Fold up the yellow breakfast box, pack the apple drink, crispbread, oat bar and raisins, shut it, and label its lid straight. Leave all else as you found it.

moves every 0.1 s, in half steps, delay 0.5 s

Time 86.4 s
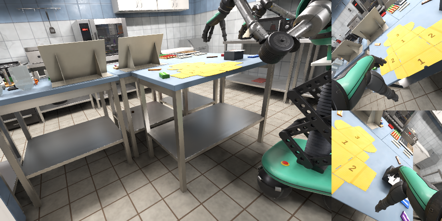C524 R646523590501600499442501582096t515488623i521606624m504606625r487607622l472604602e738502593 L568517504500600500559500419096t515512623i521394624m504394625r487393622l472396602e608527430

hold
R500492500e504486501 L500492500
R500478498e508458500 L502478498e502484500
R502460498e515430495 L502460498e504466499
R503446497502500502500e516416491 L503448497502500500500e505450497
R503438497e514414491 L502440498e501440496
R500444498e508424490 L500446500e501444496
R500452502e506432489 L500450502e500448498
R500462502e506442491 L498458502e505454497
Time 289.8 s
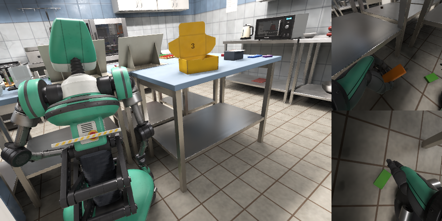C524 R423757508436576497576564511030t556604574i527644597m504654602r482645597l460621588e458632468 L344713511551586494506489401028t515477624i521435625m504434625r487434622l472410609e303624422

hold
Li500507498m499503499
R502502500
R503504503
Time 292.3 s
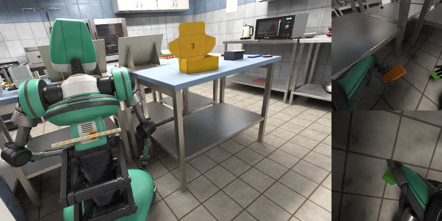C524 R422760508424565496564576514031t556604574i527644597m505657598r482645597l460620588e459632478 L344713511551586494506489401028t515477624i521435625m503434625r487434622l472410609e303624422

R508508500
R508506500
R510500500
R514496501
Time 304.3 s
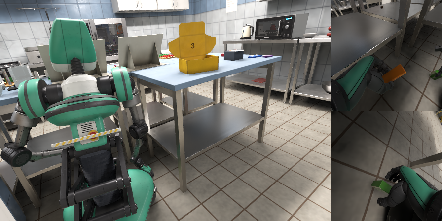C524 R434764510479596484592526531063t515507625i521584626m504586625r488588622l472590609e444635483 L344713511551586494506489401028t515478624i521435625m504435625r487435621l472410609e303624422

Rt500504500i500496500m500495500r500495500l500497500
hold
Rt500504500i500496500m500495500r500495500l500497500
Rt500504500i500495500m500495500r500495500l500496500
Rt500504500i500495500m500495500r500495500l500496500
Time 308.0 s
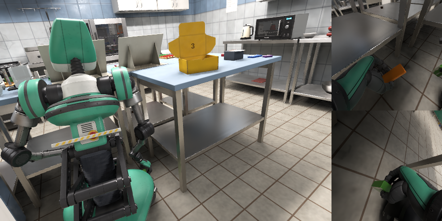C524 R435748514479596484592525531023t515526624i521563626m504563625r487561622l472560610e459632471 L344713511551586494507489401028t516478624i521435625m504435625r487435621l472410609e303624422

R500450516
hold
R500498500
hold
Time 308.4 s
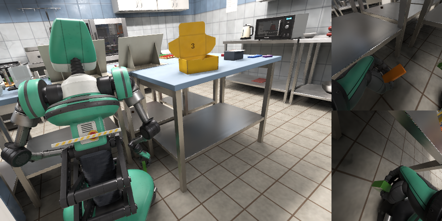C524 R435732519479596484592525530023t515526624i521563626m504563625r487561622l472560610e468628468 L344713511551586494506489401028t516478624i521435625m504435625r487435621l472410609e303624422

hold
R500496500 L500496500
R500490502e493494492 L500490502e497490503
R499482504e485486484 L498482502502500500500e497480503
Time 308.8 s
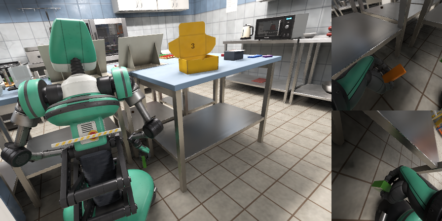C524 R435726521479596484592525531023t515526624i521563626m504563625r487561622l472560610e471627468 L344713511551586494506489401028t516478624i521435625m504435625r487435621l472410609e303624422

R499474504502500502500e480476481 L497472503e499468506
R500468502e481468484 L500466500t499489498r500502499e503462505
R500458502e481460486 L502458502e505454505
R500452502t499511497i499493498r501497499e481454486 L502452502e505448505
R500446500e481450484 L500446502e505444503
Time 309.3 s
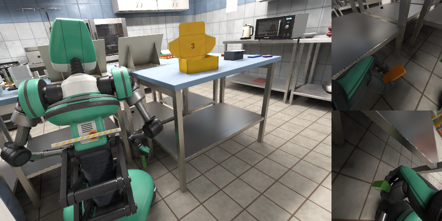C524 R435724522479596484592526531023t515526624i521563626m504563625r487561622l472560610e470626467 L344711511551586494507490401028t516478624i521435625m504435625r487435621l472410609e302622422

R502440500e483450482 L502440500500502500500e504442499
R500446500e485450486 L502446500e506444501
R500452500502502498500e486450491 L502452500e505446503
R500456500e487452495 L500456500e507446504
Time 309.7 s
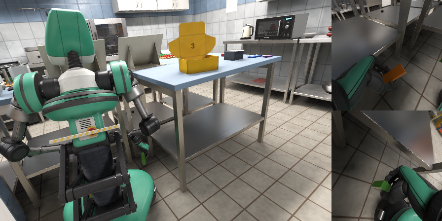C524 R435716522478596484591526531023t515526624i521563626m504563625r487561622l472560610e466618463 L344703512551586495507490401028t515478624i521435625m504435625r487435621l472410609e303613423

R502454500500500500500e489452494 L500454500e507446504
R500456500e488452497 L500456500e507448504
R500456500e487452495 L500456498e507448504
R500458498e488452497 L500458498e509448504
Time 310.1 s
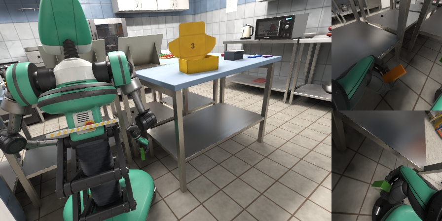C524 R435705523478596485591526531022t515526624i521563626m504563625r488561622l472560610e463608461 L344693512551586495506490401028t515478624i521435625m504435625r487435621l472410609e304602423

R500454498e489450495 L502456498e510448502
R500454498e488450497 L502456500e512450503
R502452500e489450495 L500454500e512450501
R502456500e490452498 L500454500e512450501
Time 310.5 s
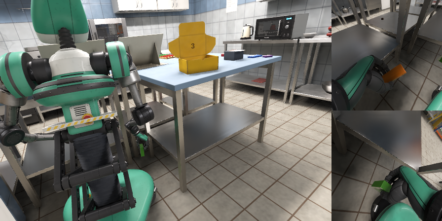C524 R435696523478596485591526531022t515526624i521563626m504563625r488561622l472560610e461598460 L344684512550586495506490401028t515478624i521435625m504435625r487435621l472410609e306592424

R500456500e490452498 L500456498e512452501
R500458498e490452500 L500458498e512452501
R500454498e490452498 L500456498e512452501
R500454498e492452498 L500456500e514452501
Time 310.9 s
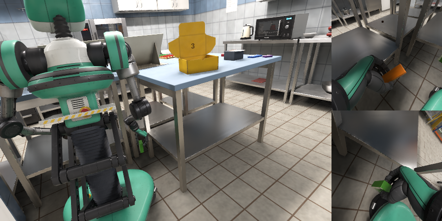C524 R435687523478596485591526531022t515526624i521563626m504563625r488561622l472560610e458589459 L344675512550586495506490401028t515478624i521435625m504435625r487435621l472410609e308582425

R500456498e492452500 L500456500e514454501
R500456498e492452498 L500454500e515454499
R500456500e490452500 L500456500e515454499
R500454498e492452498 L500456498e515454499
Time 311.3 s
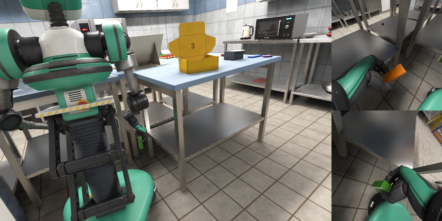C524 R435679522478596485591526531022t515526624i521563626m504563625r488561622l472560610e457579458 L344666512550586495506490401028t515478624i521435625m504435625r487435621l472410609e310572425

R500452498e492452498 L500456498e513454499
R500456498e492452500 L502456498e514454501
R500454498498500500500e492452500 L500454500e514454501
R502454498t498511498e492452500 L500454500e514454501
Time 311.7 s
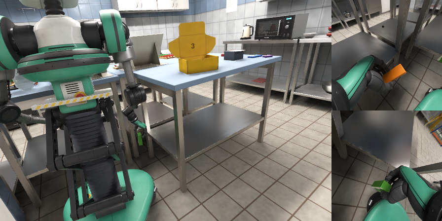C524 R435670522478596485591526532022t515526624i521563626m504563625r488561622l472560610e455569458 L344657512550586495506490401028t515478624i521435625m504435625r487435621l472410609e313563425

R502452498e492452498 L500454500e513454499
R500454498e492452498 L502456498e513454499
R500456500e492452498 L498456498e512454501
R500456498e492452500 L500456498e514456501
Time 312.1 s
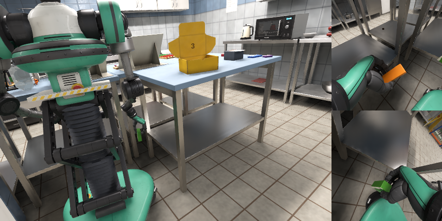C524 R435661522478596485591526531022t515526624i521563626m504563625r488561622l472560610e453560458 L344648511550586494506490401028t515478624i521435625m504435625r487435621l472410609e316553425

R500456498e492452498 L500456498t501489498i500506499e514456501
R500456498e492452500 L500456498e516456501
R502458498e491452504 L498460500e517456506
R500464498e490450508 L502464498e520456511
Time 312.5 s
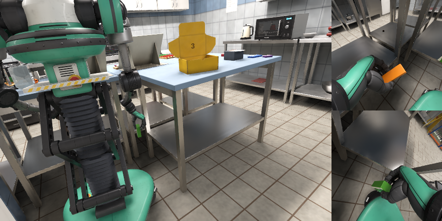C524 R435652522478596484591526531023t514526625i521563625m504563625r488561622l472560610e452550457 L344639511550586495506490401028t515478624i521435625m504435625r487435621l472410609e318544425

R500470498e490458508 L500472500e518462510
R500478500e489472504 L500480500e515476505
R500488500498502500500e492488500 L498490500498500500500e510490502
Re494498499 Le505500497
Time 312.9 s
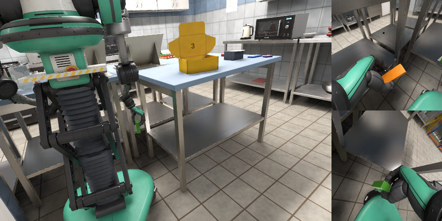C524 R435643521478596484591526531023t514526625i521563625m504563625r488561622l472560610e450540457 L344631511550586494506490401028t516478624i521435625m504435625r487435621l472410609e322535425

hold
hold
hold
hold
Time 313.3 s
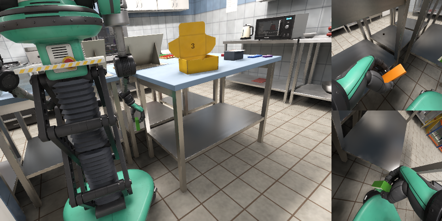C524 R435639521478596484591526531023t514526625i521563625m504563625r488561622l472560610e448534458 L344627511550586494506489401028t516478624i521435625m504435625r487435621l472410609e325530427

R485456503505486497500e528502475 L507480487503514505500
R466414505510474494500e558500461 L512462472505530507500
R451388501511468494500e578496470 L517450461504538509500
R449390499511468496500e577492492 L517450461504538509500
R451392499509466496500e562492497 L518450463504538511500
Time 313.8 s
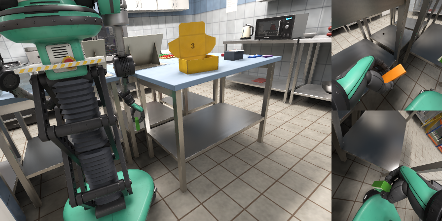C524 R435639521478596483592526530023t514526625i521563625m504563625r488561622l472560610e448534458 L344627511551586493506489401028t516478624i521435625m504435625r487435621l472410609e325530426

R452392502509466496500e533494489 L515448469506538511500
R452392502509462496500e521496486 L513444470506540510500
R454390506509460496500 L508440473506540510500
R456392507509454496500t500511497i500494498r500496498 L505434477508538510500
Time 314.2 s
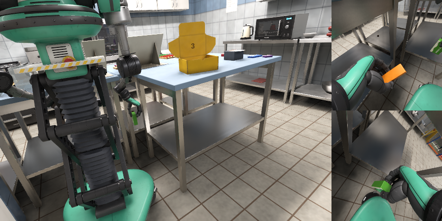C524 R429623522484598486586520546023t514526625i521563625m504563625r488561622l472560610e461534453 L346620505544589486488491401028t516478624i521435625m504435625r487435621l472410609e319528419

R459394511509450496500 L502428482510536510500
R462400512507446497500 L499424485510538508500
R464406515506444499500e537486535 L496420491510538508500
R466412515506444499500e538484539 L493418492510536508500
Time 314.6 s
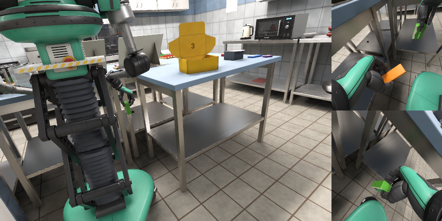C524 R420602522490599490573514567023t514526625i521563625m504563625r488561622l472560610e467532451 L349610499533592479462493408028t516478624i521435625m504435625r487435621l472410609e311525414

R468416514506444499500e536482541 L492418492512534509500
R470418516504446499500e530482541 L489418494511534506500
R472420514504446499500e529480543 L489418495511532506500
R474422515504446499500 L486418499509528506500
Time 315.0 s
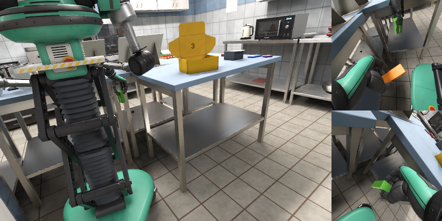C524 R412582525495600493545508589023t515526624i521563625m504563625r487560621l472560610e473530455 L349596495521596479440495420028t516478624i521435625m504435625r487435621l472410609e303520412

R477424513504444499500 L486418499509526506500
R479424510504444499500 L485418503509526504500
R484426509504444499500 L485420503507524504500
R487428505504444499500 L483420504506520501500
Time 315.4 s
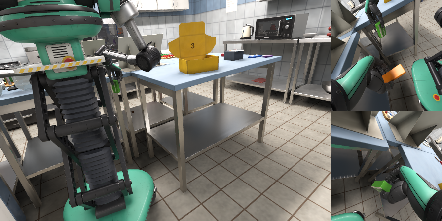C524 R406565528498600496509504600023t515526624i521563625m504563625r487560621l472560610e480527464 L347579494511598483423497436028t516478624i521435625m504435625r487435621l472410609e296514412

R491432504504444499500 L480420506506518501500
R494434501502446498500 L480420508506518501500
R498436500503446497500 L480422508506518501500
R501438496503444497500 L479422510506518501500
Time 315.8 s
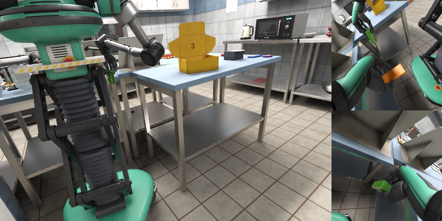C524 R402550530500600499470501596023t515526624i521563625m504563625r487560621l472560610e485522472 L344563495504599489413498451028t516478624i521435625m504435625r487435621l472410609e291509414

R505440495505444497500 L479422510506516501500
R508442493503444497500 L479420510506516501500
R508442493503446497500 L480420508506516501500
R508442493503446497500 L480422508506518501500
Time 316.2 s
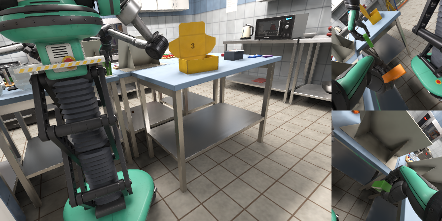C524 R400537531501600502437499577023t515526624i521563625m504563625r487560621l472560610e490515481 L340547497502600493407499463028t516478624i521435625m504435625r487435621l472410609e288504417

R507446495503448497500 L480428508504516501500
R505464497502466498500 L487452505502510500500
R502486498500486500500
hold
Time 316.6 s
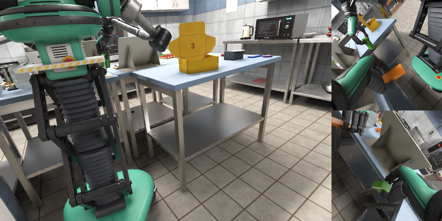C524 R401525530502600506412499548023t515526624i521563625m504563625r487560621l472560610e494507487 L336531499501600497403500474028t516478624i521435625m504435625r487435621l472410609e285500422

L500500498500500500500
hold
R500498500 Lt499489498m500503499r500501500 B499499500
B496497501
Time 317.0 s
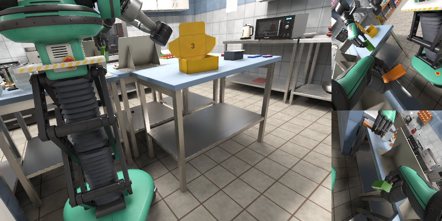C524 R402516530501600509402499520023t515526624i521563625m504563625r487560621l472560610e495503491 L333519501500600500402500483028t516478624i521435625m504435625r487435621l472410609e284497426

L502498500 B492493501
B488489502
B484484502
B480481503
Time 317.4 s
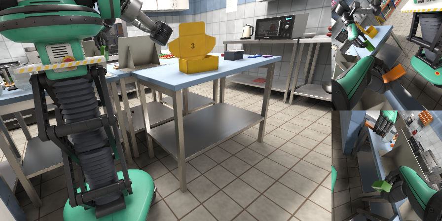C524 R402517530501600508402499520023t515526624i521563625m504563625r487560621l472560610e495503491 L333519500501600500402501483028t516478624i521435625m504435625r487435621l472410609e285497425

B477477504
B473474505
B470470505
B467468505
